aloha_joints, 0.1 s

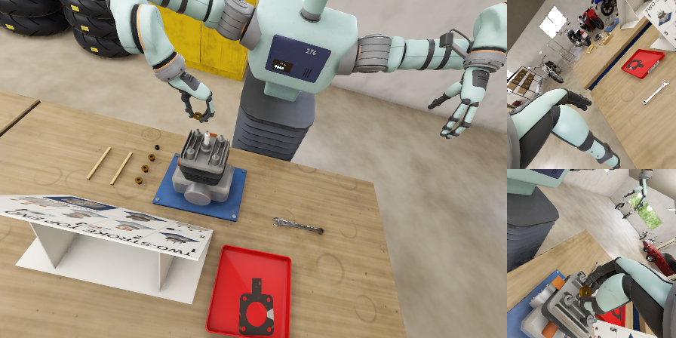R joints 101 88 -82 106 -65 79 100, 451 -234 271, 0 -1 -100, 0 100 -1, 15, tips 13 26 105, 20 54 105, 5 52 105. L joints 135 112 -88 127 -111 100 -167, 391 329 397, 0 0 -100, -100 0 0, 81, tips 13 10 103, 18 -89 104, 3 -90 105. Torso joints 212. Base. Camera 871 -115 665, -60 8 -79, -14 97 20
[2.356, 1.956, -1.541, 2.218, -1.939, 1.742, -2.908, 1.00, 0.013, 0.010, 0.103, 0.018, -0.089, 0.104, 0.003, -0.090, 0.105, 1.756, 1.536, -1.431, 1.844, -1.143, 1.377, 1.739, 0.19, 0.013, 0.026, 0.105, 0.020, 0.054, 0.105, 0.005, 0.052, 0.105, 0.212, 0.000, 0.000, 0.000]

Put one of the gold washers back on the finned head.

[2.356, 1.957, -1.541, 2.218, -1.938, 1.741, -2.908, 1.00, 0.013, 0.010, 0.103, 0.018, -0.089, 0.104, 0.003, -0.090, 0.105, 1.706, 1.525, -1.439, 1.865, -1.140, 1.301, 1.749, 0.00, 0.013, 0.032, 0.102, 0.020, 0.052, 0.104, 0.005, 0.050, 0.104, 0.212, 0.000, 0.000, 0.000]
